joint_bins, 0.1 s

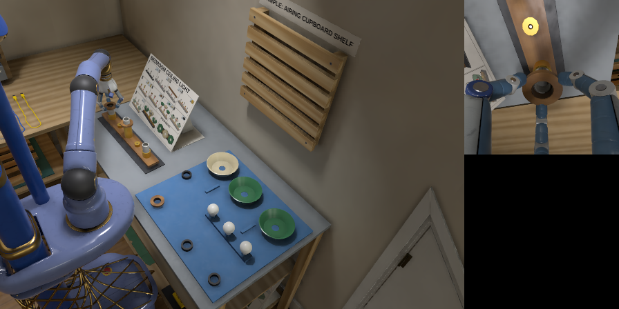R joints -61 54 -2 53 1 73 -81, 362 535 112, 0 0 -100, -77 63 0, 48, tips 0 -31 146, 28 17 146, -28 16 146. Torso joints 516. Base. Camera -52 -881 1200, 46 54 -70, 81 -58 8

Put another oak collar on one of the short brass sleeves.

128 130 128 132 128 122 128 60 128 128 128 128 128 128 128 128 128 128 128 128 128
